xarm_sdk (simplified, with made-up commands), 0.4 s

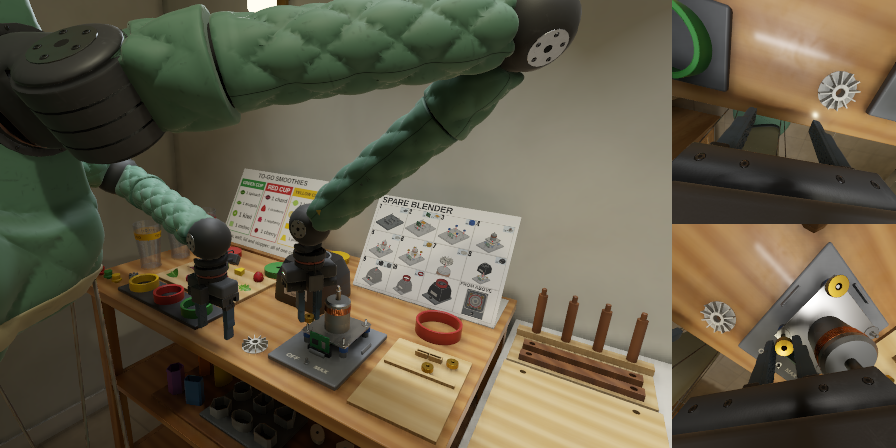R 417 -401 84, 0 0 -100, 62 -78 0, 24. L 356 -203 48, 0 -1 -100, -29 -96 1, 74. Base. Camera -314 -654 524, 93 25 -28, 27 -96 3
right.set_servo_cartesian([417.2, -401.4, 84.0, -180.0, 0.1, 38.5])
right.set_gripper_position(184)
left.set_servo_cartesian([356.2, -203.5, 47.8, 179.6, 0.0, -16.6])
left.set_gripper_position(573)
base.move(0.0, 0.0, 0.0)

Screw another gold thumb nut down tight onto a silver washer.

right.set_servo_cartesian([417.3, -400.1, 81.9, -180.0, 0.1, 38.5])
right.set_gripper_position(134)
left.set_servo_cartesian([356.1, -203.7, 47.7, 179.6, 0.0, -16.6])
base.move(0.0, 0.1, 0.0)
